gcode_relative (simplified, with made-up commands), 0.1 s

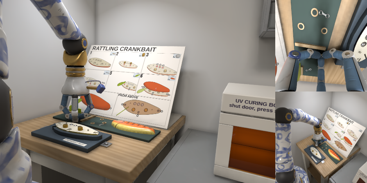R 471 -114 7, -1 0 -100, -46 89 0, 5, tips 0 -11 133, 10 7 133, -7 4 132. Camera -202 -135 229, 95 -26 -18, -26 -97 4

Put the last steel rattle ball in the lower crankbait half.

G91 G1 X-3.0 Y-0.4 Z7.0 A0.0 B0.0 C-2.0 S0.0
